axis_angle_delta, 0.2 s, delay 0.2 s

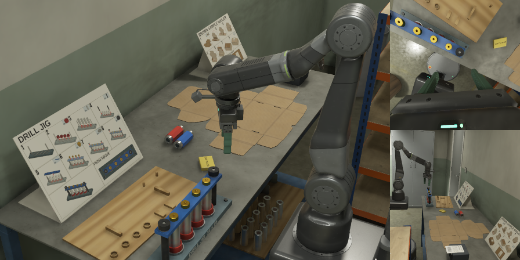R 382 -33 272, 0 0 -100, 50 -87 0, 80. Base. Camera -183 1198 1147, 41 -75 -53, -88 -48 0

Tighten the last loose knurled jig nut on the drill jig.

done
